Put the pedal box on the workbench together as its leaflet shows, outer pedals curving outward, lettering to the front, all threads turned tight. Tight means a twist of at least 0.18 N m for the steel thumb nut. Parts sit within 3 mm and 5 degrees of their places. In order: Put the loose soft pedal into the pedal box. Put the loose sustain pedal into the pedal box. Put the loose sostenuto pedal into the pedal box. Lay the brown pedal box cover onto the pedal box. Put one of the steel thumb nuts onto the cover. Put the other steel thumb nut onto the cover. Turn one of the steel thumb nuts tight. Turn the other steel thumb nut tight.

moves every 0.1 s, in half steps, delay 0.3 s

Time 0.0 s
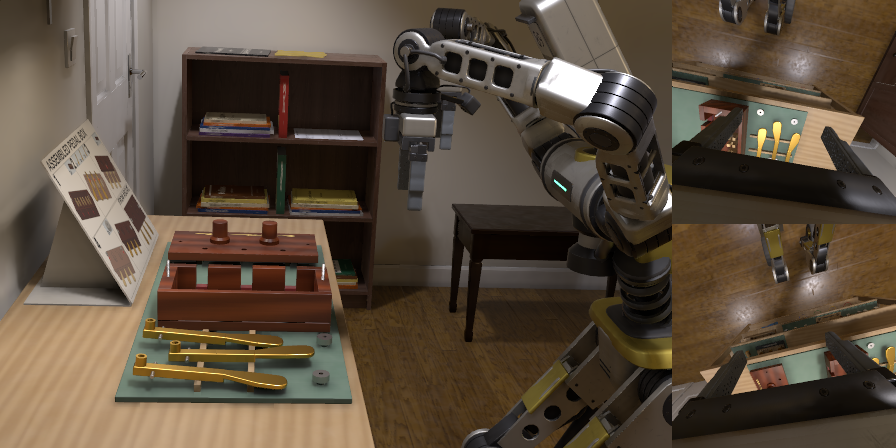C518 R553591662500600500504500400110e582550726 L530594566500600500504500400110e590552528

hold
R500494500 L500494500
R500480500e500482500 L500480500e500482500
R500464500e500464500 L500464500e500464500
R500454500e500454500 L500454500e500456500
R500458500e500456500 L500458500e500458500
R500466500e499460503 L500466500e499460498
R500482500 L500482500e499476498
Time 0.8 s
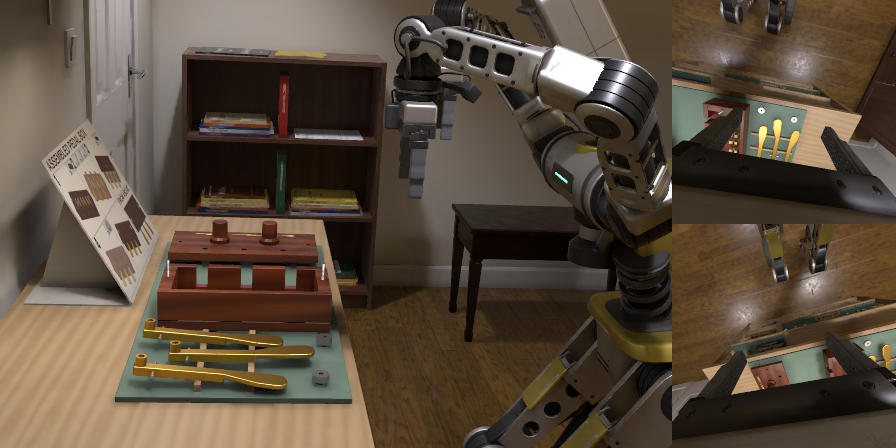C518 R553585662500600500504500400110e582546726 L530588566500600500504500400110e590548528

R500496500
hold
hold
hold
L500500500
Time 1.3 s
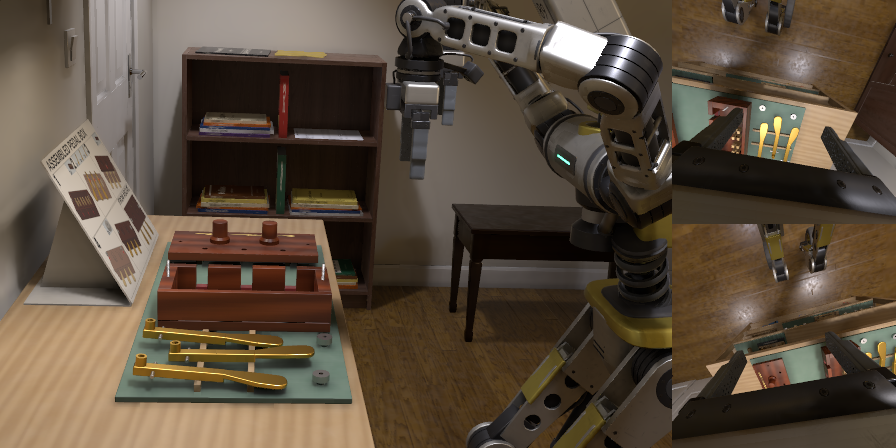C518 R553579662500600500504500400110e582538726 L530583566500600500504500400110e590541528

B506500507
B518500521
B532501538
L495504497 B544502552
R497500497 L499502496 B553503562
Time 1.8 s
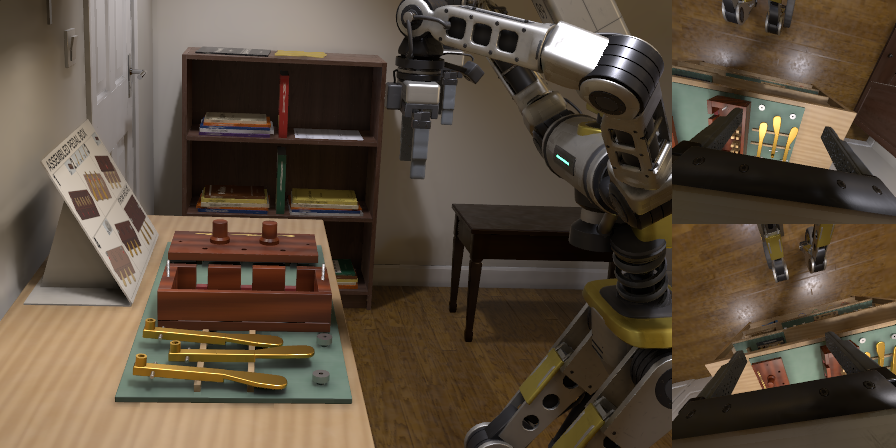C518 R552579661500600500505500400110e581538726 L530582565500600500505500400110e590541528

B558504567
B558504568
B554503564
R502500499 B546502555
B535501542
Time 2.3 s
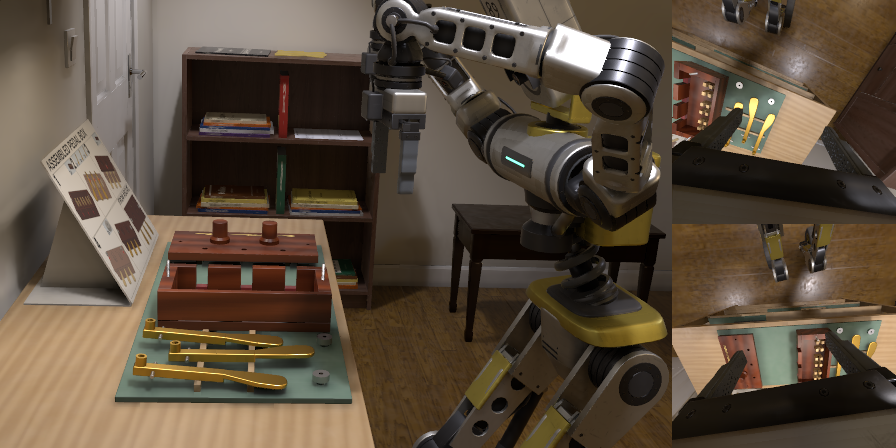C518 R521579639500600500526500403110e540538711 L520583540500600500526500403110e587541518

B521501525
R503498503 B507501508
R504498505 L501498504 B500500492
B498500478
L497500503 B500500465
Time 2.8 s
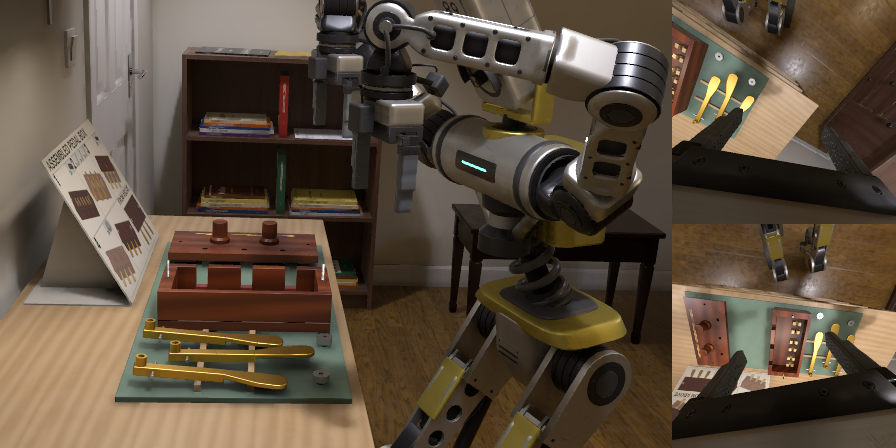C518 R501579618501600500541500409110e504538690 L516583521500600500541500409110e586541509

B500500454
R501500502 B501500444
L499498503 B501500436
B501500429
B500500425
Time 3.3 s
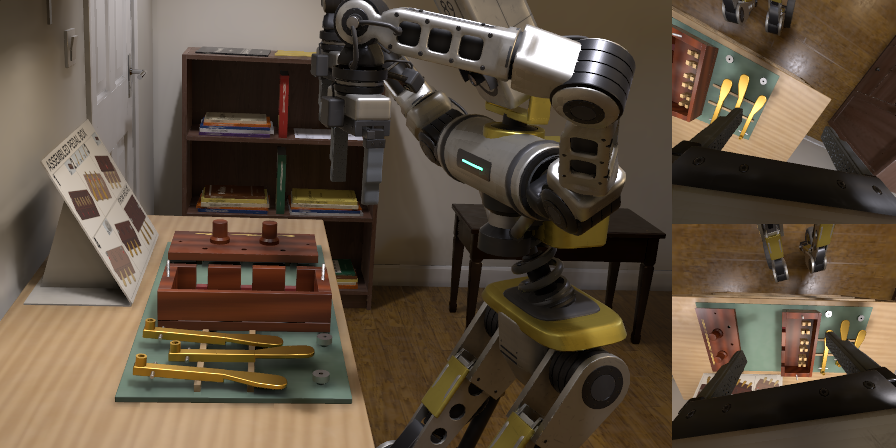C518 R503579629500600500530500405110e512538697 L506583530500600500530500405110e576541509

B500500424
B500500425
B500500428
B500500433
R500500500 B500500441
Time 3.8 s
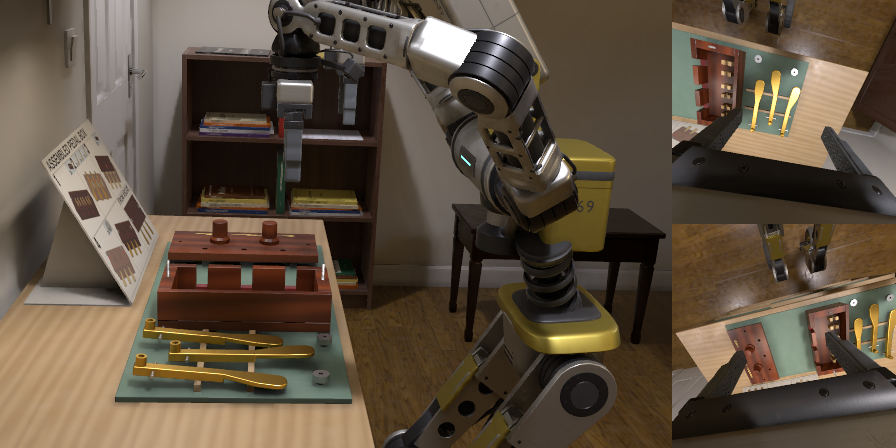C518 R508579652500600500503500400110e535538715 L484582556500600500503500400110e547541516

B500500451
B500500462
B500500474
L501500497 B500500487
R499500498
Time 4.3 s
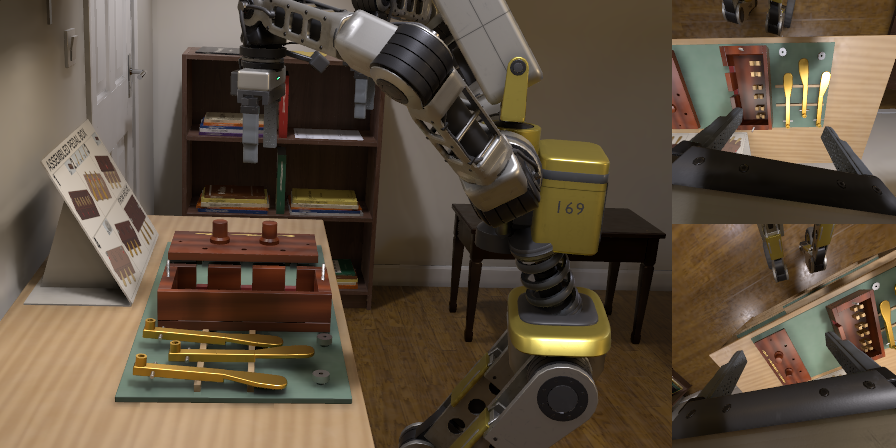C518 R517579668500600500481500402110e558538724 L473582580500600500481500402110e524541529

hold
L499500498
hold
hold
R492508502500506500460 L498508494500510500460
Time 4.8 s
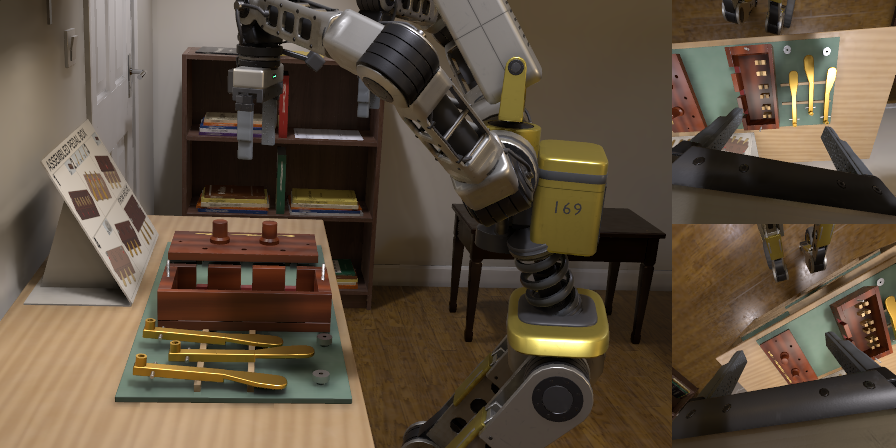C518 R519579670500600500478500403110e563538726 L472582584500600500478500402110e520541532

R481520508500514500460 L496518487500524500460
R467538514500524500460 L490534476499544498460
R455554522500534500477 L486548469499562498460
R443566526500544500500e480514502 L484558461499574498500e492538469
R439570527500548500500e477514499 L483560457497580499500e495538470
R437572528501548502500e470516497 L484562455497584499500e495542470
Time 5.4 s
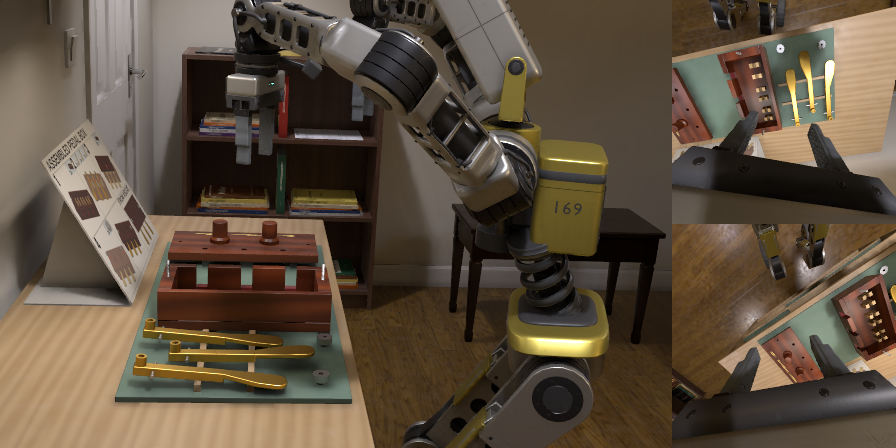C518 R515583672500600500468500405070e562540726 L471586581500600500461500408065e519544529

R436574530501548502500e467518495 L484562455497584499500e497542470
R436572530500550500500 L482562455497584499500e500538473
R438572530500550500500 L483562457498584501500
R437574528501548502500 L483562457498584501500
R437574528501548502500 L482562455496584501500
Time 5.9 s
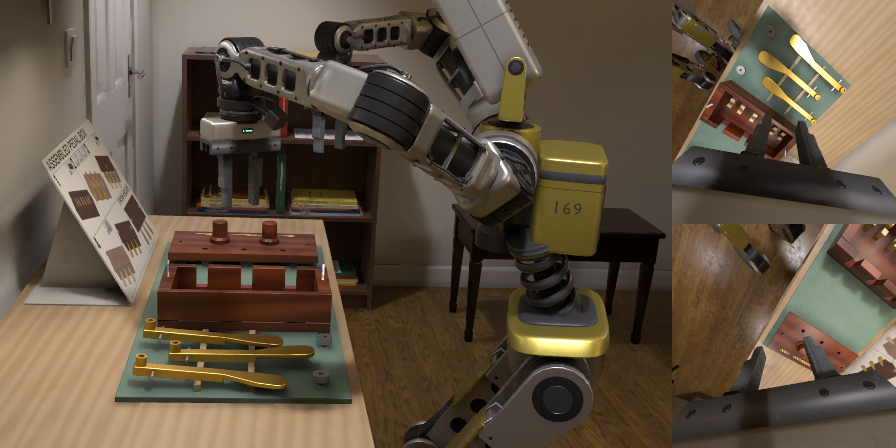C518 R499602680500600500431500427053e554544726 L466602570501600498409500458034e517555521

R437574528500548500500e455546495 L480562456496584501500e506534479
R439574527500546500500e455552495 L483564457498584501500e508538479
R445572525501542502500e460554498 L483564457498584501500e507546477
R454564521501536502500e465548496 L483564457499582503500e510542478
R469548514501524502500 L483564457499582503500e511532482
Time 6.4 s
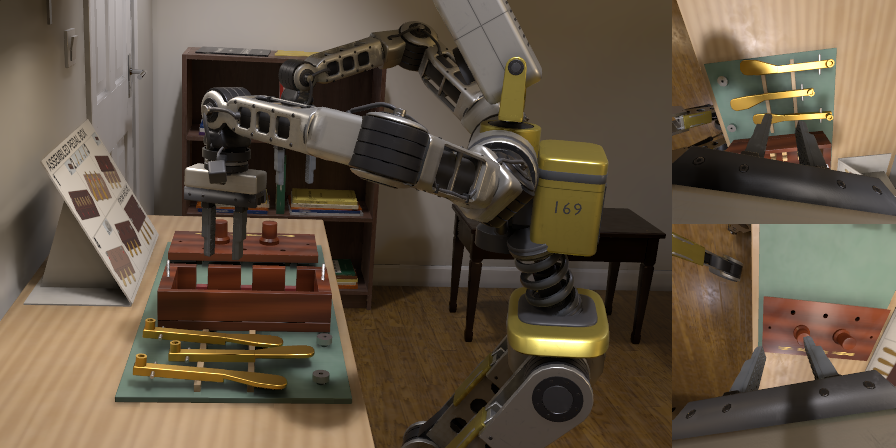C518 R482622687501600500406500465053e543553724 L461619558498600495406500534034e517566514

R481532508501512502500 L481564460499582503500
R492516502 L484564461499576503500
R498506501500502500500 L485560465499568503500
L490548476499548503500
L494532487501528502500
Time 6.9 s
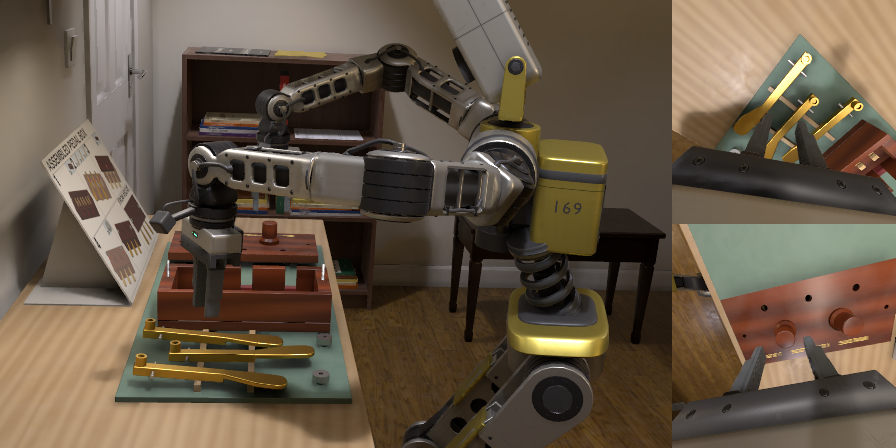C518 R472637692500600500400500492053e535563722 L456637547494600497456500590034e520576509

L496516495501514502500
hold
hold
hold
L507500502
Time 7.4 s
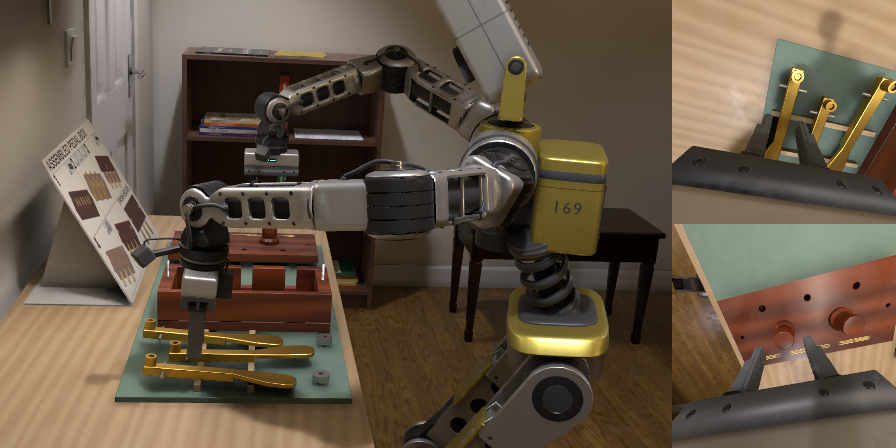C518 R472638693500600500400500493053e534563722 L454648541492600500494500600034e521580507

L516504505
L526512511
L529524512
L521538508
L509544503
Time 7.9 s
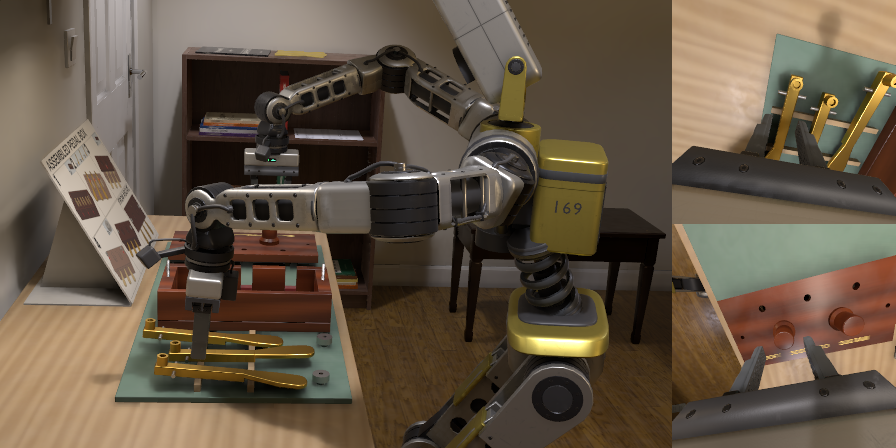C518 R472638692500600500400500493053e534563722 L456649542492600500494500600034e522581507

L502536499
L500524500
hold
L500504500
hold
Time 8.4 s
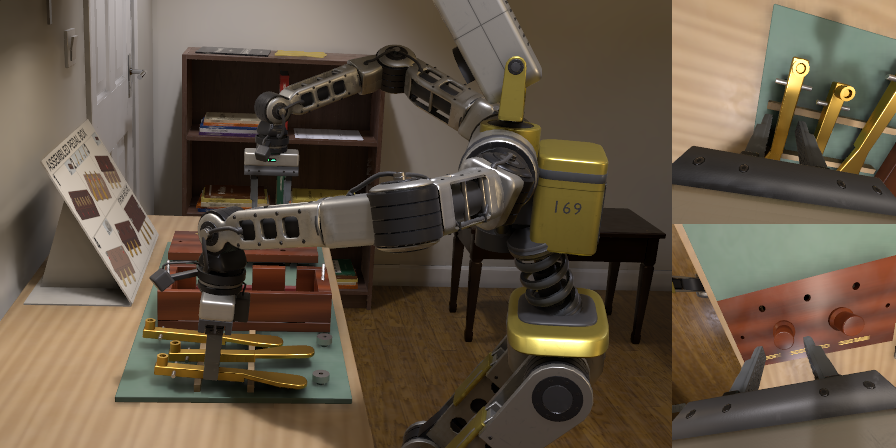C518 R472638693500600500400500493053e534563722 L460658543492600499494500600034e523583506

L500500500500500500466
hold
hold
hold
hold
hold
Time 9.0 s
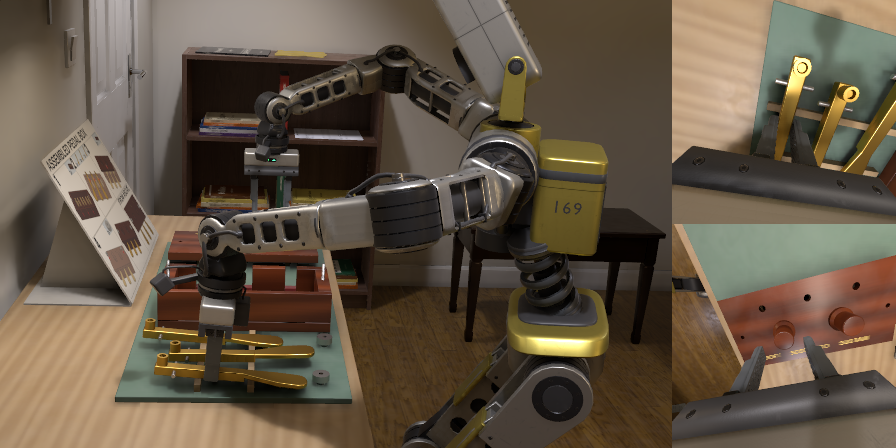C518 R472638692500600500400500493053e534563722 L460659543492600499494500600018e523584506

L500486500
L500468500
L500440506501496502500
L505418515500490500500
L511412536499480498500
L520420557499468498500
L525436574501456497500
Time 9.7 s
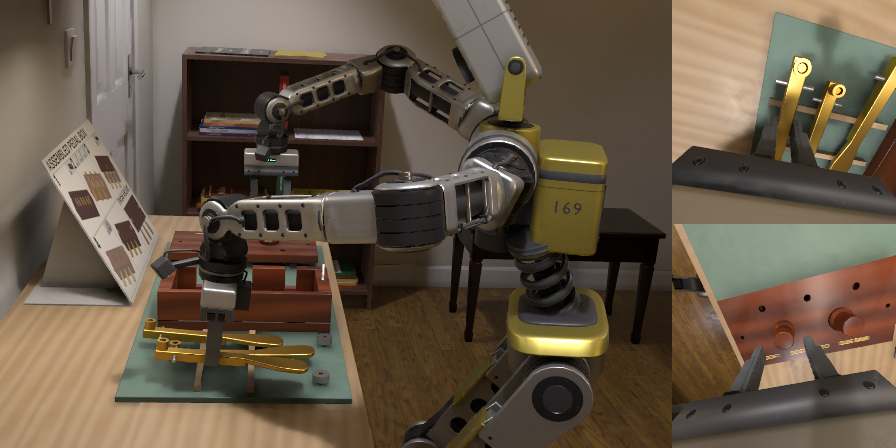C518 R471638692500600500400500493053e534563722 L460650544491600500492500600018e524583505

L529452581501450496500
L531468587501448496500e461466537
L530478591501446497500e461462542
L531486593503446497500
L533490592503446497500
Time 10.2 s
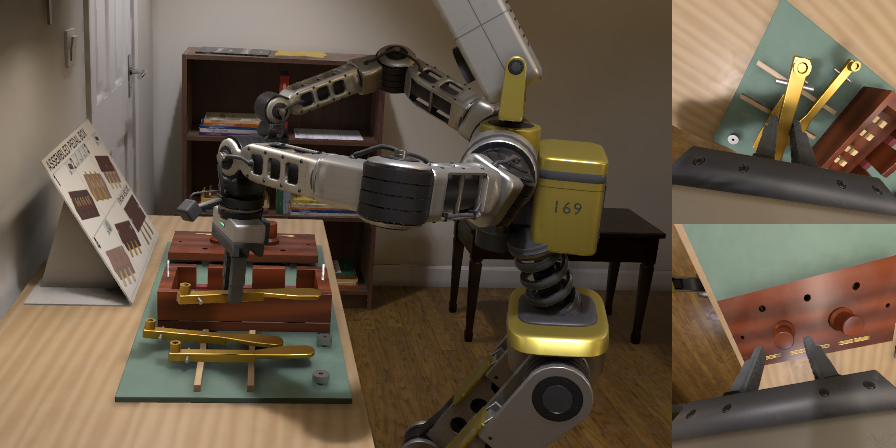C518 R472638692500600500400500493053e534563722 L466634561494600497456500590018e520577509

L533496592503444497500
L531498593503444497500e460476559
L531502593505444496500e463474562
L533504592506444498500e466476565
L533506592504446499500
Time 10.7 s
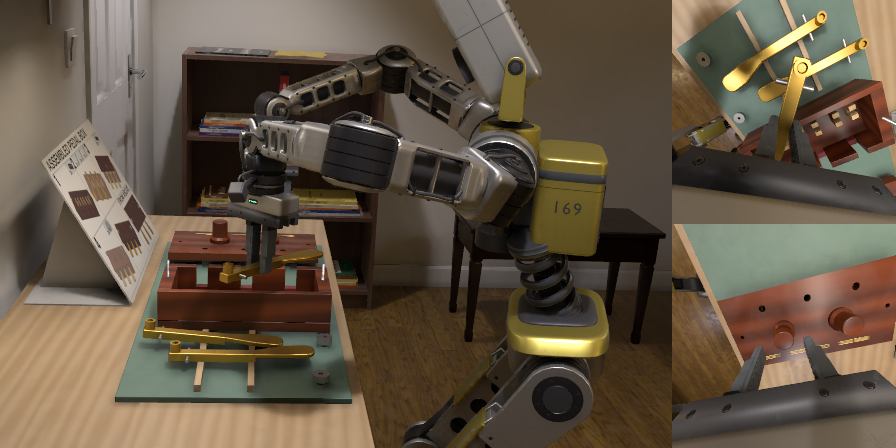C518 R471638692500600500400500493053e534563722 L475631586497600497418500557018e508569521

L530512591504446499500
L526522584504450499500
L524528570504458499500
L514530544504474499500e485504540
L506526519504488501500e494504514
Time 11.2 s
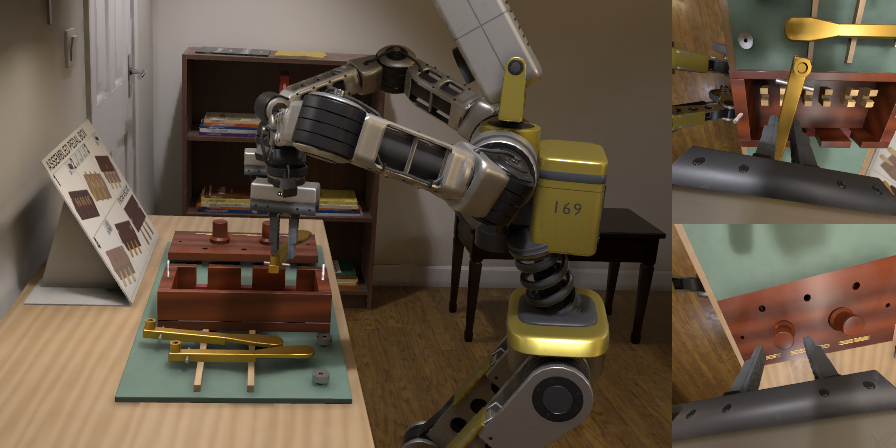C518 R472638693500600500400500493053e534563722 L483634610500600499400500509018e499564540

L501516504e499502503
Le499502498
hold
hold
L500506500
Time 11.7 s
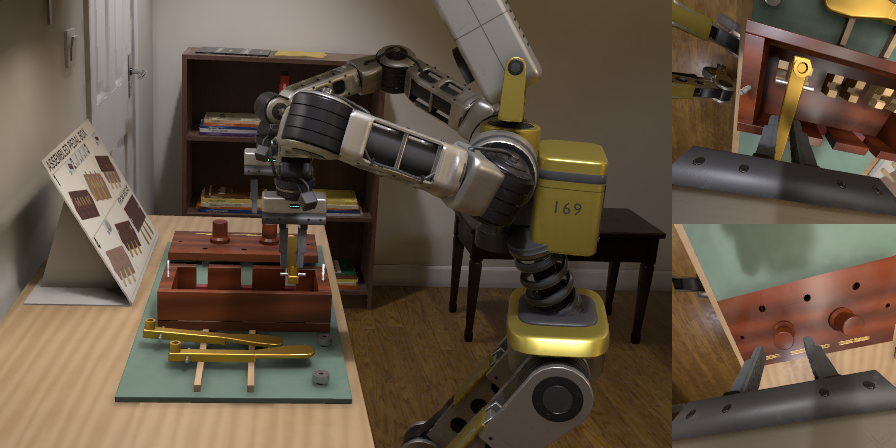C518 R471638692500600500400500493053e534563722 L486641619500600500400500492018e495565550

L500516500
L500528500
L500534500
L501540497
L501548497496502495500
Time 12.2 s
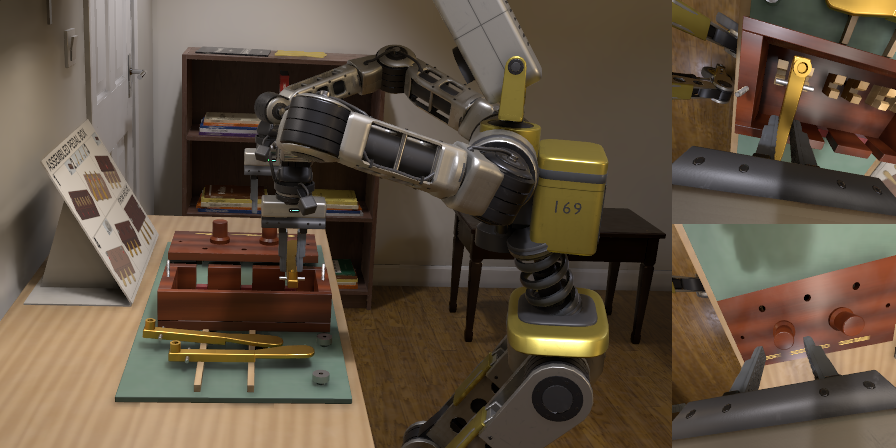C518 R472638692500600500400500493053e534563722 L486644619500600501400500493018e494566550

L502548499
L499534498
L500512500
L500510500
L500510500
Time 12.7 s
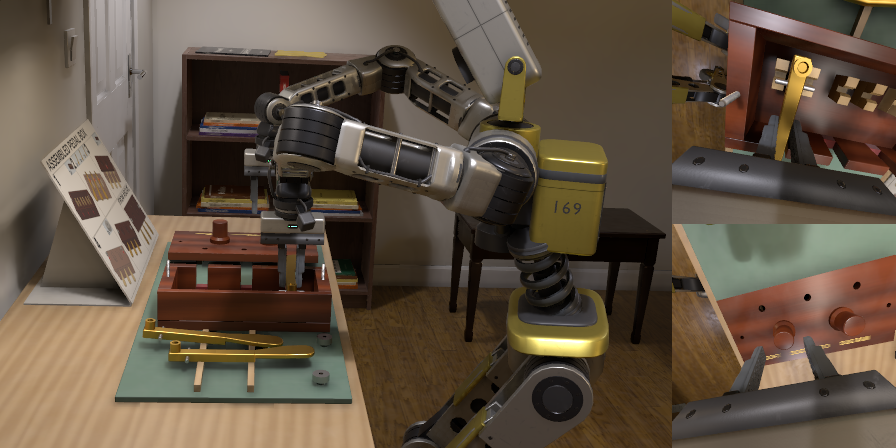C518 R471638693500600500400500493053e534563722 L486651619500600499400500493018e493570552

hold
hold
L500496500499500498500
hold
hold
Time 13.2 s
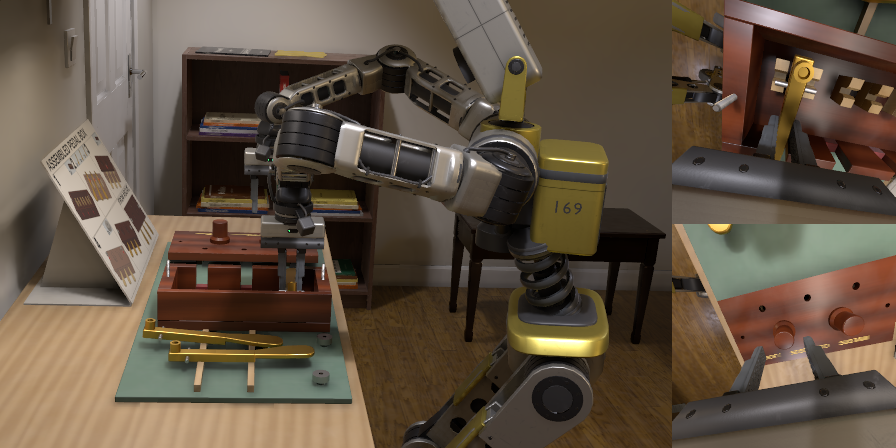C518 R472638693500600500400500493053e534563722 L486652619500600499400500493018e492571552

L500498500
L500500500501500502516
hold
hold
hold
hold
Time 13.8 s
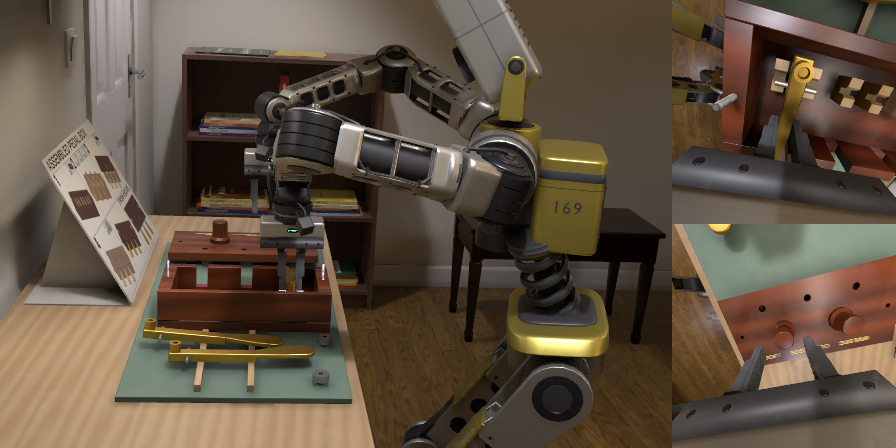C518 R472638692500600500400500493053e534563722 L486652618501600499400500493018e492571552

hold
L500496500502500499500
L500486500
L499468498
L497442490501506502500
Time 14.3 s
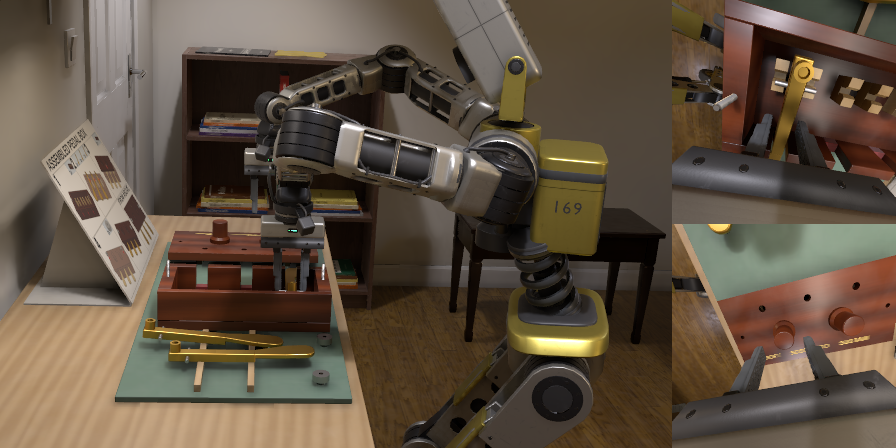C518 R472638693500600500400500493053e534563722 L486652618500600499400500493034e492571552

L491436471500520500500
L479456439500544500500
L470482417500562500500e529506424
L467496408500568500500e533512423
L467500408498568501500e534520427
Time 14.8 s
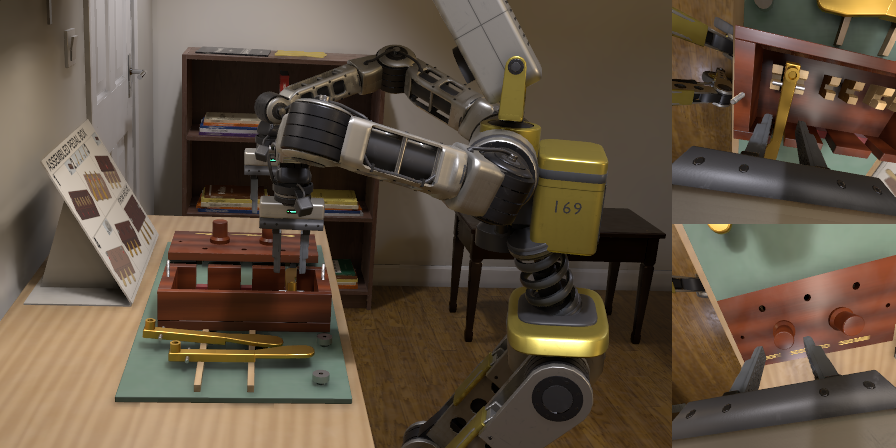C518 R472638693500600500400500493053e534563722 L485642616500600500400500500034e495567547

L467502408498568501500e536524432
L467502408500570500500e539520438
L467502408500570500500e542516441
L467504408498570501500
L467510408498570501500
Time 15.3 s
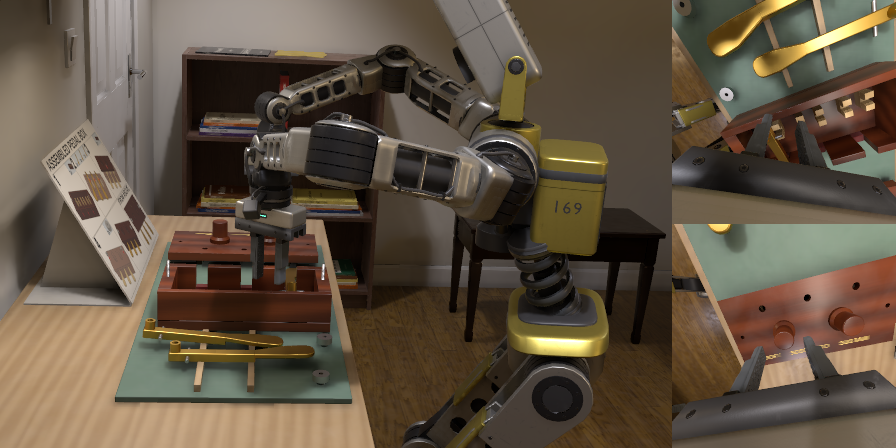C518 R472638693500600500400500493053e534563722 L476639592500600500417500556034e504571527

L468516411500566500500
L472524417501560502500
L477530434499550503500
L486530460498532501500
L493524483500516500500
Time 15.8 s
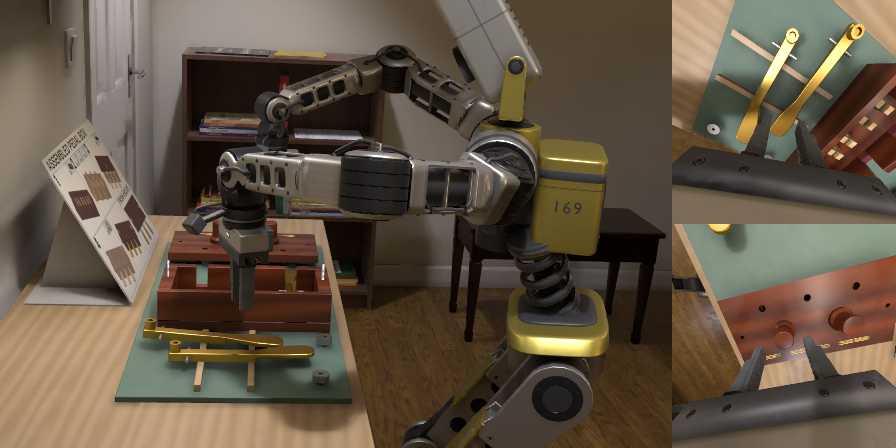C518 R472638693500600500400500493053e534563722 L467641567500600501467500594034e514577513

L498514494
hold
hold
hold
L501510502
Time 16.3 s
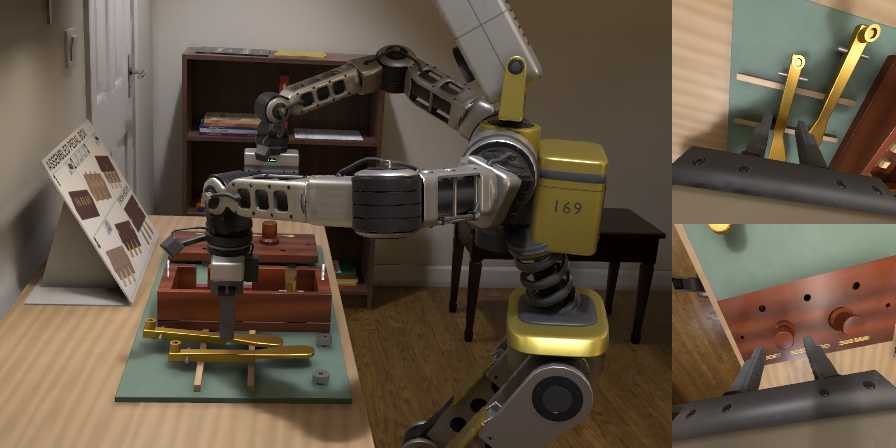C518 R472638693500600500400500493053e534563722 L464648557500600501493499600034e517581510

L501524502498500501500
L501538502e492500507
L500544500
L500536500
L500524500
L500510500
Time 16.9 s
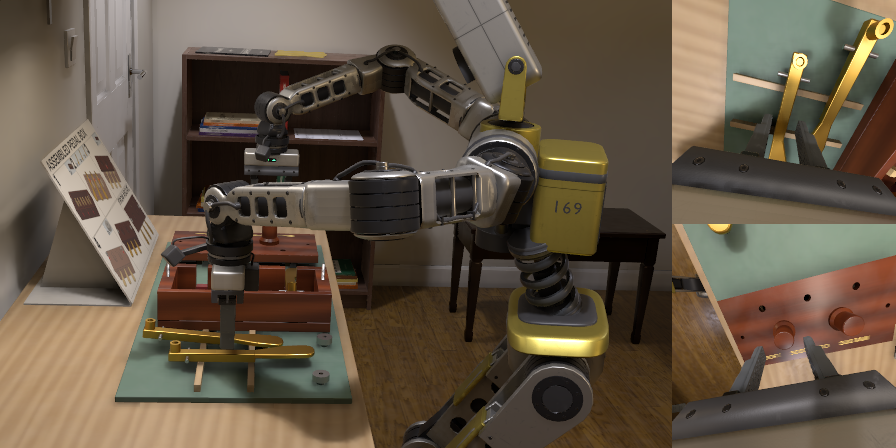C518 R472638692500600500400500493053e534563722 L464653558500600500493500600034e516581511

L500504500
hold
L500500500500500500466
hold
hold
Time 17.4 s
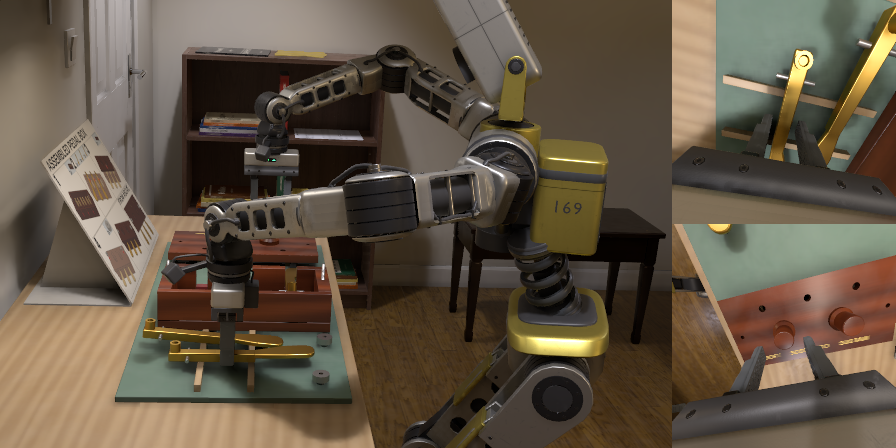C518 R472638693500600500400500493053e534563722 L464658558500600500493500600034e515583511

hold
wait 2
L500484500
L499466503500498500500
L495438512500492500500
L493420525500482500500
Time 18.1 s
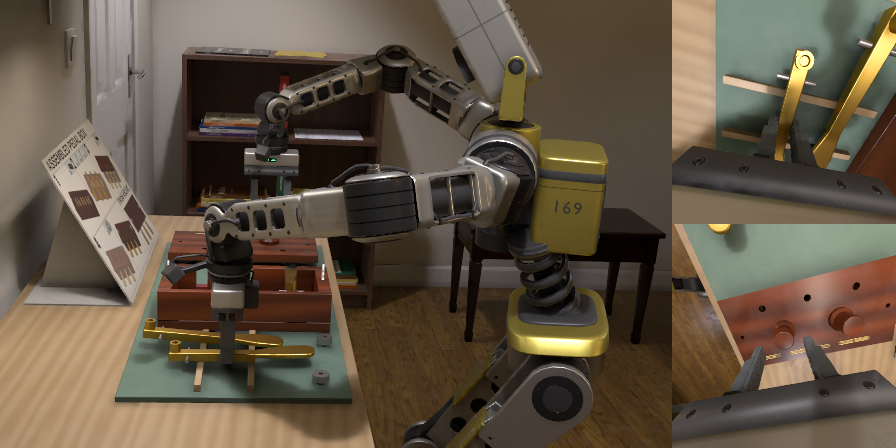C518 R472638692500600500400500493053e534563722 L464659558500600500493500600018e515583511

L486424548500464500500
L478440570500446500500e458466547
L473460582500438500500e449466560
L472476586500436500500e451474563
L472486586500434500500e452482567
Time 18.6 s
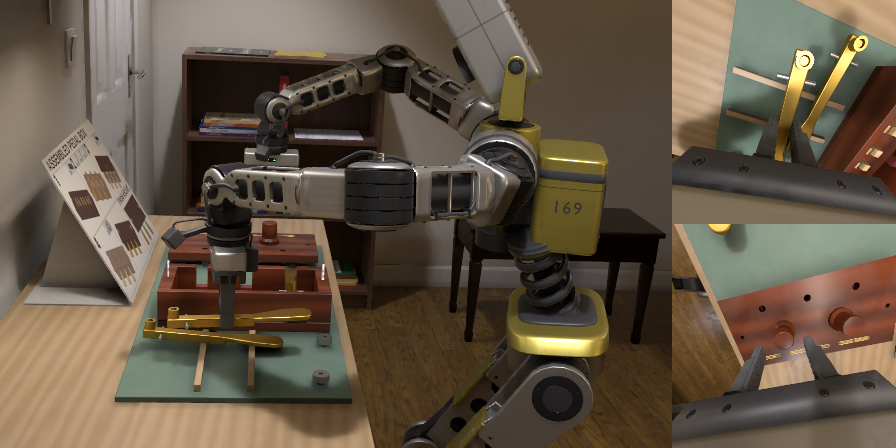C518 R472638692500600500400500493053e534563722 L463644563500600500478500597018e514578513

L472492586500434500500e455484572
L472494586501434502500e460490573
L474498585503434501500e463492576
L474498585502434499500e467494582
L474498585500434500500e472498584
